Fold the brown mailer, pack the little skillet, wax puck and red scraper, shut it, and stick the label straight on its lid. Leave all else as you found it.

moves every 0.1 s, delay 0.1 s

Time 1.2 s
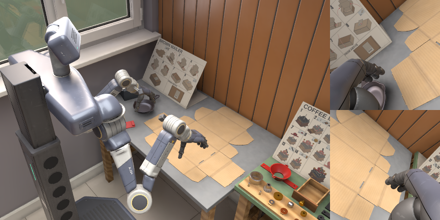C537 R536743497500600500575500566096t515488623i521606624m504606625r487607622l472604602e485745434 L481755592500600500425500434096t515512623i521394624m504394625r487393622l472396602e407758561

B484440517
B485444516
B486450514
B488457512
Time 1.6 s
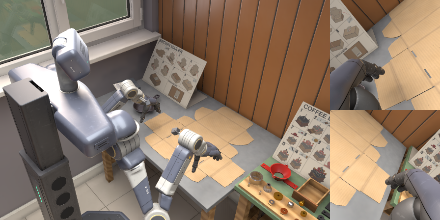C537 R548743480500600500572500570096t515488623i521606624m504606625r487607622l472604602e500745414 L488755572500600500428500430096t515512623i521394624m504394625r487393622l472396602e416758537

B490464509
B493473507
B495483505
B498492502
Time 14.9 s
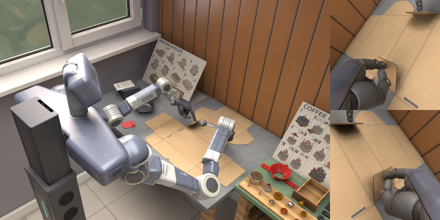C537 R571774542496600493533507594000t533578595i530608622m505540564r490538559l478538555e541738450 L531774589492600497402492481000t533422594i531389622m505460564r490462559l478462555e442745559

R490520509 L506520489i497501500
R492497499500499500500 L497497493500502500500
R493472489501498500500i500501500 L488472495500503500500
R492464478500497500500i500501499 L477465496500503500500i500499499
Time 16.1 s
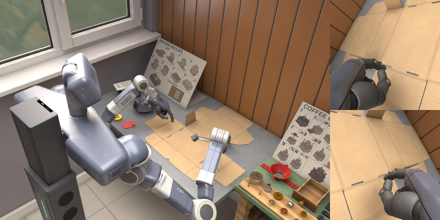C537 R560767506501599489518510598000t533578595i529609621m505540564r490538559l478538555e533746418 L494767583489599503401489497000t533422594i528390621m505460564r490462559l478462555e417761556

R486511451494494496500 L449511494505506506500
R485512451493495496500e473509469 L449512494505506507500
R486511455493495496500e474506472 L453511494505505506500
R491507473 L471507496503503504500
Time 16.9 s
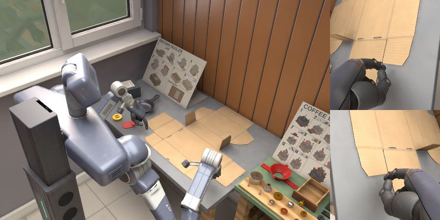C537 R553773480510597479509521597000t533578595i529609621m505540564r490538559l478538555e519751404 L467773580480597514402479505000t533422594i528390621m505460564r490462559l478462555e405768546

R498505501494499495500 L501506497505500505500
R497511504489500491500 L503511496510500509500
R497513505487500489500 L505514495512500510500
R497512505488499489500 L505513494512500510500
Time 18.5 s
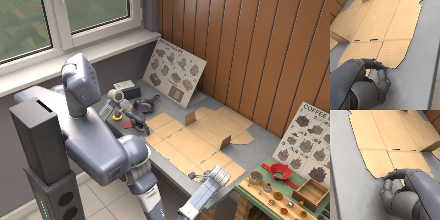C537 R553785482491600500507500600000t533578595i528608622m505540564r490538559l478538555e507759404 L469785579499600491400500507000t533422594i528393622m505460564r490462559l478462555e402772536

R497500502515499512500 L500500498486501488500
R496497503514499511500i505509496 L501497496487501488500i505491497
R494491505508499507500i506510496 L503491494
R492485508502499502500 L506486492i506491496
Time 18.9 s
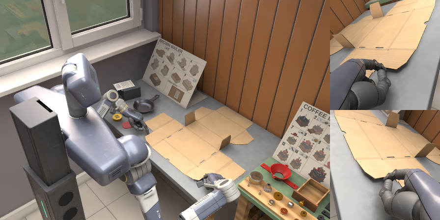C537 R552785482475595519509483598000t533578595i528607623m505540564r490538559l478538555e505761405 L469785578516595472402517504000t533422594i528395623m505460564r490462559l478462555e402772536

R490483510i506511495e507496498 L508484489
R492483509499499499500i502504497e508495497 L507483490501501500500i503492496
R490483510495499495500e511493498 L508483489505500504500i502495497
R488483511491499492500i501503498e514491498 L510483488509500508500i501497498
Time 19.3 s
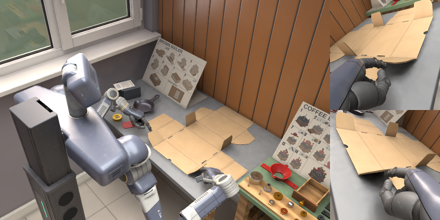C537 R549778486476595517508484598000t533578595i533616618m505540564r490538559l478538555e508759405 L473778574514595473402517506000t533422594i533385619m505460564r490462559l478462555e403772538

R485486515493500493500i500502499e514492501 L513485485508500507500i500498499
R483489519495500495500 L516488480506500505500
R480491521494500494500i499500500 L518491478507500505500i499499500e505497507
R480493522493500493500i498499501 L519494478508501506500i498500500
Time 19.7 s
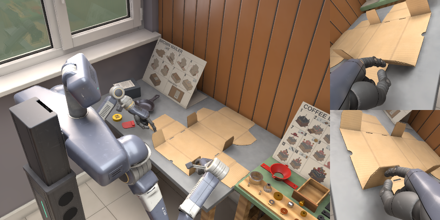C537 R542772493486599506506495600000t533578595i532617618m505540564r490538559l478538555e515756406 L479772567504599485400505507000t533422594i533384618m505460564r490462559l478462555e406770541

R479498523492500493500i498498501 L518499477508501507500i498501501
R479503522492500493500i498498501 L518503477508500507500i498502501
R481509520494500494500i499496502 L517509479507500505500i498503501
R484515517496499496500 L515515481505500504500i499505502
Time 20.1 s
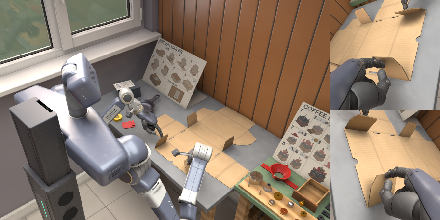C537 R534773503497600494507506600000t533578595i529614619m505540564r490538559l478538555e523754413 L487772557494600497400494507000t533422594i529386620m505460564r490462559l478462555e410769543

R487520513498499498500i500496502 L511521485i499504502
R491520510499500499500i500495502 L507520489i500504502
R497502509498498499500i500497501 L500498491500497500500
R503483510497494500500i500499500e527482516 L493473491500495500500
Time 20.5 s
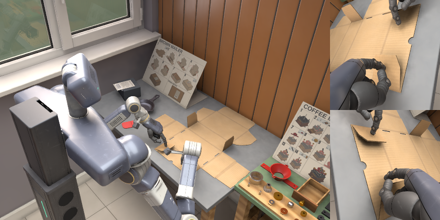C537 R529780509499599490506510599000t533578594i529609622m505540564r490538559l478538555e523756418 L491780551491600500401491506000t533422594i528390622m505460564r490462559l478462555e411770540

R505478520496491500500i500501500 L489465491497492499500
R505482530495489499500 L487469490493490499500
R503490540494487499500i500501500 L486479492490490499500i501499499
R502498547494486498500 L486489493488490499500
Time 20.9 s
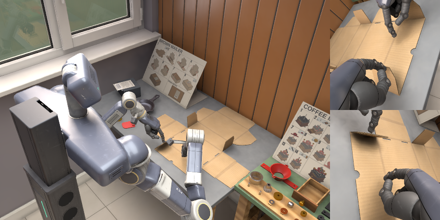C537 R532772519502598483491517598000t533578594i529610622m505540564r490538559l478538555e538744434 L487766547493599492401492494000t533422594i528392622m505460564r490462559l478462555e413769542

R502502549495486498500 L486495494486489499500
R502503549496486498500 L486496493486489499500i500499500
R503503548496486498500e502475554 L486496493487489499500
R503503548496486498500 L486497494487489499500
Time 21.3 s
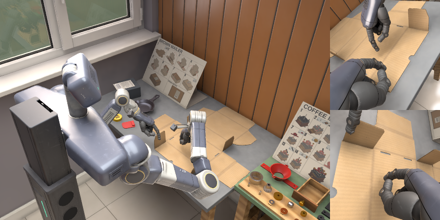C537 R533773541509596475470526592000t533578594i529610622m505540564r490538559l478538555e542733459 L481763543498596471403491479000t533422594i529390621m505460564r490462559l478462555e410772537

R503503548495486498500 L486499494486489499500
R503505546495487498500 L487500494486489499500
R502511532498491499500 L489501495487489499500
R501517515499495499500 L490503495487489499500
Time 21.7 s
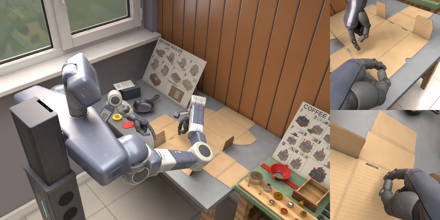C537 R535775562516594470453534582000t533578594i529610622m505540564r490538559l478538555e534724482 L476763540506587452408487464000t533422594i529390621m505460564r490462559l478462555e406774529

R502516503 L492506495487489499500
R501511498 L494509497487489499500
R501511495 L495511498487489499500
R501514495 L497514500487488499500
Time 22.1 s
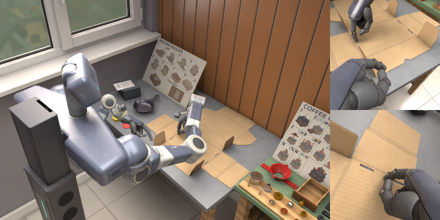C537 R535779564517594471451533581000t533578594i529609622m505540564r490538559l478538555e533725483 L473766538518576437415480452000t533422594i529390621m505460564r490462559l478462555e401776518

R501514495i500501499 L498516501487488499500
R501514496497500498500 L498516501487488499500
L499517501488488500500
Ri500501500 L499516501489489500500
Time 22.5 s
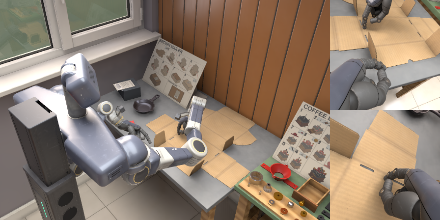C537 R535780564516595474450530581000t533578594i529608621m505540564r490538559l478538555e533727482 L472772538531562428424470442000t533422594i529390621m505460564r490462559l478462555e398775506

Ri500502500 L499510501493493500500
hold
hold
Ri500503499
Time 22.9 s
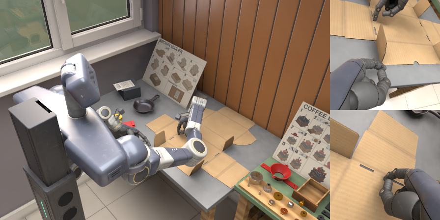C537 R535780564515596475450529582000t533578594i529608622m505540564r490538559l478538555e533727482 L472775538538555426429465438000t533422594i529390621m505460564r490462559l478462555e398775502

hold
Ri500504499
L505502499499499499500
L513505496498498498500
L518507496498497498500
Ri500504498 L517506499
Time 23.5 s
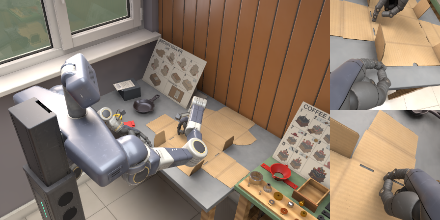C537 R535780564515596475450529582000t533578594i529609622m505540564r490538559l478538555e533727482 L476777537540553425430465438000t533422594i529390621m505460564r490462559l478462555e397775502

L513502503499498498500
Ri499505498 L509497506498498498500
Ri499504499 L507492507497498497500
L508490508496498495500i500497499
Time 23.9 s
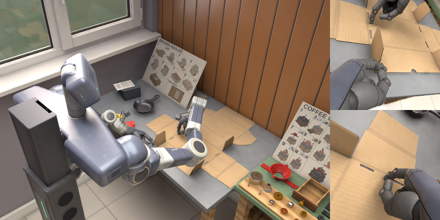C537 R535780564515595475450530581000t533578594i528609621m505540564r490538559l478538555e533727482 L482776537543550425430466437000t533422594i528395623m505460564r490462559l478462555e397775504

Ri500504499 L510489510495497493500
L512487512494496491500i501494498
Ri501505498 L514487514493495490500i502492497
L516488515492495489500i502490496
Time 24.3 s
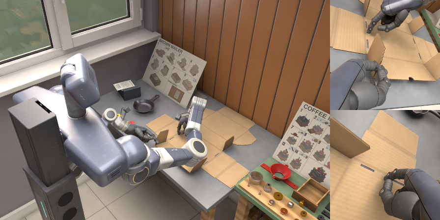C537 R535780564515595475450530581000t533578594i528609622m505540564r490538559l478538555e533727482 L486770541552539424429469436000t533422594i527399625m505460564r490462559l478462555e398776507

L518491517493495488500i502488496
L519494519494496488500i501487495
L519497519494497489500i500488495
L520500520495497491500i499489495
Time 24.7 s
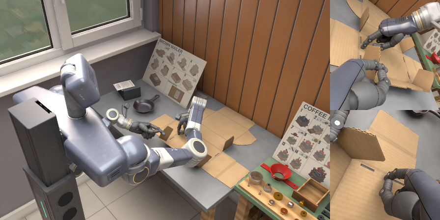C537 R535780564515595475450530582000t533578594i528610621m505540564r490538559l478538555e533727482 L494766547561521424428476435000t533422594i530393622m505460564r490462559l478462555e399776511

L520503519496497492500i499490495
Ri502503499 L520507518497498492500i499497498
L516502514498499495500i499504502m501498505
L508488505499500500500i500506503m501497506
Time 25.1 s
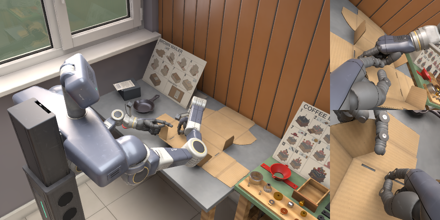C537 R535780564516595475451530582000t533578594i527611621m505540564r490538559l478538555e533727482 L502763554566510426428484433000t533422594i529383617m505462559r490462559l478462555e401776518

Ri503503499 L500476504504502502500i500506503
L492485512510503506500m500499500
R503506493495499497500i502503499 L488495519513504508500m500500499
R510496490495498497500 L488499521514504509500e503495527
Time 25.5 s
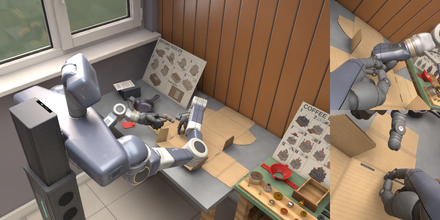C537 R536780564515596475450530582000t533578594i529612621m505540564r490538559l478538555e534727482 L501758558563522425427485434000t533422594i529390621m506459564r490462559l478462555e404775526

R519489483495498497500i502501499 L488500522515504509500
R527487472i500497501e515492482 L488499520515504509500
R532491464499499499500i498497501e518496473 L488499518515504509500
R534495461i498497501 L489500518515504509500
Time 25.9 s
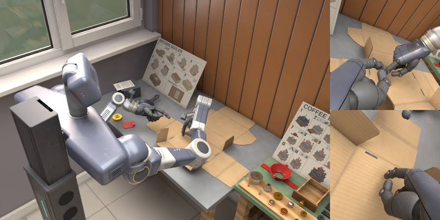C537 R545776555518594471449534579000t533578594i531613620m505540564r490538559l478538555e540725474 L496759568554547430424490435000t533422594i529390621m506459564r490462559l478462555e405772537

R534497461i499498501 L489500519515504509500
R533497463 L489501519515504509500
R527502469 L489501519515504509500
R517511480 L489500519515504509500
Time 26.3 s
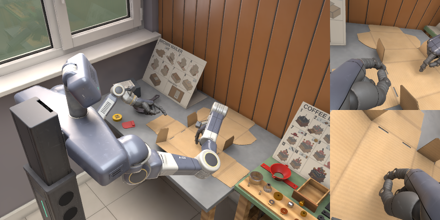C537 R560775538518594471449534579000t533578594i529610621m505540564r490538559l478538555e544727461 L491760578541569440422493438000t533422594i529390621m506459564r490462559l478462555e405768546

R508515490 L490501519515504509500
R503513495 L490502518515504509500
R501510498 L489502517515504510500
R501512497i499500500 L489503517515503510500
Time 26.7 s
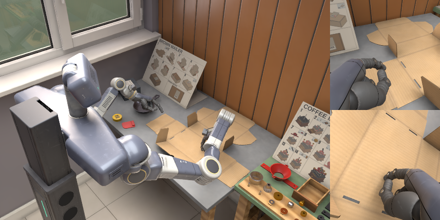C537 R564779535518594472449533579000t533578594i529610621m505540564r490538559l478538555e544729459 L486762587527586456419496442000t533422594i529390621m506459564r490462559l478462555e405764553

R501513497 L491505516514503510500
R501513498 L492508514514502511500
L493510513514501511500
R500512498 L493511511514501511500
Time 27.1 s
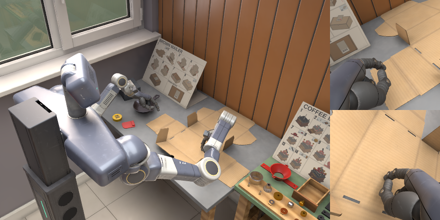C537 R564780535516595475448530580000t533578594i530610621m505540564r490538559l478538555e544730459 L480765594510596476417495444000t533422594i529390621m506459564r490462559l478462555e405762557

Ri498500500 L492512509513501512500
L492514509513500512500e495499502
L493515509514500512500
Ri498500500 L493514509513500512500
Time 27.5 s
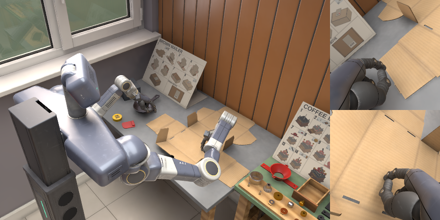C537 R564780535516596475448529580000t533578594i530610621m505540564r490538559l478538555e544730459 L476771600492600496418492444000t533422594i529390621m506459564r490462559l478462555e403762557

L495511506510500509500
L498505502505500504500
Ri497500500
hold
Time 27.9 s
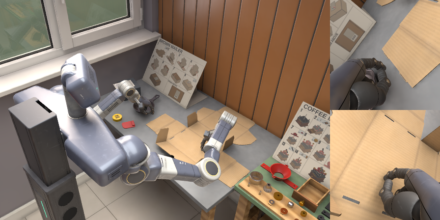C537 R564780535516596475447529580000t533578594i529609621m505540564r490538559l478538555e544730459 L474774602482598508419490442000t533422594i529390621m506459564r490462559l478462555e403762556

hold
Ri497499501
hold
L501501500
Ri497500500
Ri497501500
L501500500
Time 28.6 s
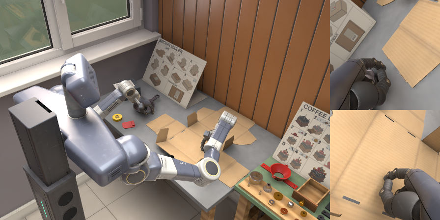C537 R564780535516596475447530580000t533578594i529609621m505540564r490538559l478538555e544730459 L474774602482598508419490442000t533422594i529390621m506459564r490462559l478462555e403762556

Ri497500501
Ri498501500 L501501500501500501500
L502508499505500506500
L503515498510500510500
L504518498512499512500
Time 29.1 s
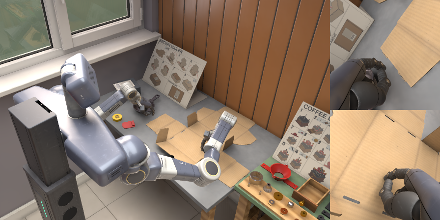C537 R564780535516596475447529580000t533578594i529610621m505540564r490538559l478538555e544730459 L474778602474595516420488442000t533422594i529390621m506459564r490462559l478462555e404763556

L505517497512499511500
L506511495507500507500
L507504493501501501500
L504504496494500495500
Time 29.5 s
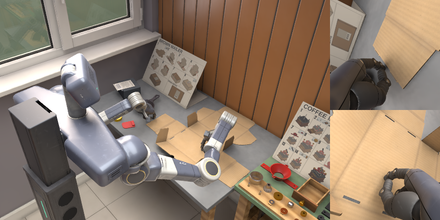C537 R564780534516596475447529580000t533578594i529610621m505540564r490538559l478538555e544730459 L477782600465590526421487440000t533422594i527390621m506459564r490462559l478462555e406763554

L499504500489500491500
L497504502486501489500i503500501
L497503503485501488500i504501501
Ri497501500 L498503502485500488500
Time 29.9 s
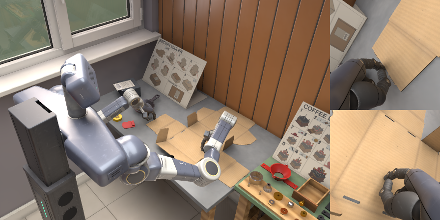C537 R564780535516596475447529580000t533578594i529610621m505540564r490538559l478538555e544730459 L476783601480598509419489442000t533422594i527390622m506459564r490462559l478462555e403765552

L498503502486500488500i504501500
L498502501486501488500i505500499
L499501501486501488500e493500500
L500499501486501487500i505501500
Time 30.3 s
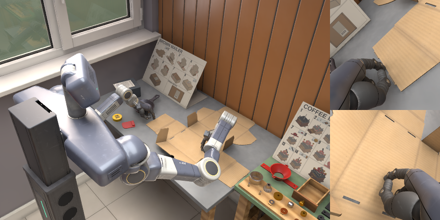C537 R564780535516596475447529580000t533578594i529609622m505540564r490538559l478538555e544730459 L476784601499599488418492443000t533422594i527390621m506459564r490462559l478462555e400766551

L500496500486501487500
L501494498486502487500i505500500
L503492497487502488500
L505488494i506500500
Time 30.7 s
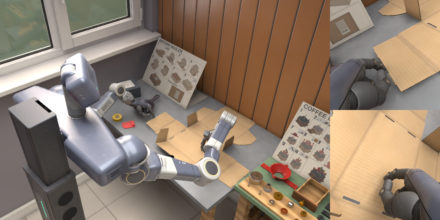C537 R564780535516595475447530580000t533578594i529609622m505540564r490538559l478538555e544730459 L476782601517594469418496443000t533422594i527391622m506459564r490462559l478462555e399766551

Ri498502499 L507485492
Ri498503499 L509484490i507500500
L510485489
L511487487i507499499
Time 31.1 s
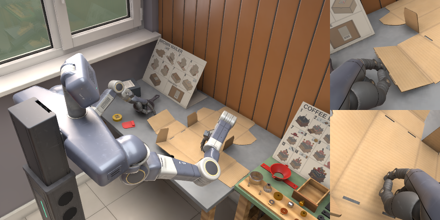C537 R564780535516595475447530580000t533578594i529609622m505540564r490538559l478538555e544730459 L478775599519593468418497443000t533422594i527391622m506459564r490462559l478462555e400765553

L512489487500503501500i508499499
Ri498503499 L507489493503503504500
L500492500506503508500i506499499
L493502509506502507500i501500500
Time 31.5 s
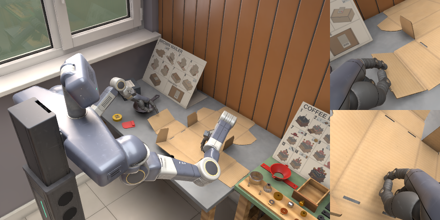C537 R564780534516596475447530580000t533578594i529610621m505540564r490538559l478538555e544730459 L480770597513595473417496444000t533422594i535390621m506459564r490462559l478462555e402763555

L489511513504501504500i495500500
L491511509i494500500
hold
hold
